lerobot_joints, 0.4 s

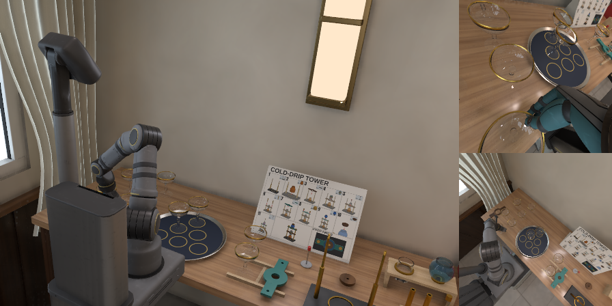R joints -21 27 44 115 -37 53 157, 274 326 100, -9 47 -88, 35 -81 -47, 0, tips 13 32 105, 18 44 106, 4 45 105. Torso joints 518. Base. Camera -786 -647 977, 84 37 -39, 43 -90 8
{"j1.pos": -21.0, "j2.pos": 27.3, "j3.pos": 44.3, "j4.pos": 114.9, "j5.pos": -37.0, "j6.pos": 53.2, "j7.pos": 157.0, "grip.pos": 0, "thumb_x.pos": 12.7, "thumb_y.pos": 32.0, "thumb_z.pos": 104.9, "index_x.pos": 17.8, "index_y.pos": 44.3, "index_z.pos": 105.6, "middle_x.pos": 3.5, "middle_y.pos": 45.2, "middle_z.pos": 105.4, "t1.pos": 517.9, "forward.pos": 0.0, "left.pos": 0.0, "turn_left.pos": 0.0}

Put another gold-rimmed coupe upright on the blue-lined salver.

{"j1.pos": -2.9, "j2.pos": 13.2, "j3.pos": 50.8, "j4.pos": 123.9, "j5.pos": -23.6, "j6.pos": 48.9, "j7.pos": 142.8, "grip.pos": 0, "thumb_x.pos": 13.7, "thumb_y.pos": 40.5, "thumb_z.pos": 101.9, "index_x.pos": 17.2, "index_y.pos": 38.1, "index_z.pos": 103.4, "middle_x.pos": 3.7, "middle_y.pos": 43.1, "middle_z.pos": 103.4, "t1.pos": 517.5, "forward.pos": -0.1, "left.pos": 0.0, "turn_left.pos": 0.0}
